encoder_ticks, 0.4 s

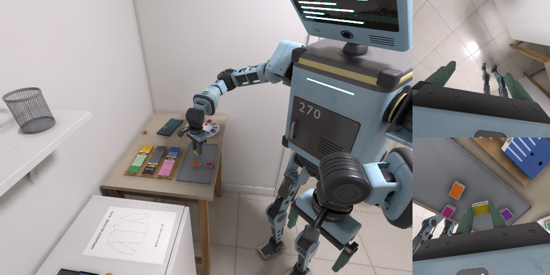R joints 43 67 -56 98 68 -76 21, 381 -435 55, 0 0 -100, 12 -99 0, 35. L joints 107 48 -98 97 -83 89 -132, 471 274 288, 0 0 -100, 0 -100 0, 110. Torso joints 519. Base. Camera 819 390 786, -42 -70 -57, -85 53 -3
2536,2809,1414,3166,2827,1178,2286,35,3266,2599,932,3148,1099,3057,544,110,519,0,0,2048

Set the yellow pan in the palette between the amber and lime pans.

2493,2926,1430,3127,2923,1249,1994,33,3265,2599,931,3148,1099,3057,544,110,519,0,0,2048
